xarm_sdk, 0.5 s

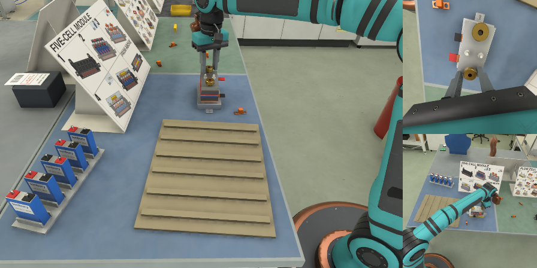R 505 -516 100, 0 0 -100, 95 33 0, 35. Base. Camera 653 341 541, -11 -75 -65, -99 13 2
arm.set_servo_cartesian([505.3, -516.1, 100.4, -180.0, 0.0, 109.0])
arm.set_gripper_position(267)
base.move(0.0, 0.0, 0.0)

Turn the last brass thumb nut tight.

arm.set_servo_cartesian([505.5, -516.4, 100.3, -180.2, 0.2, 175.4])
base.move(-0.1, 0.1, 0.0)
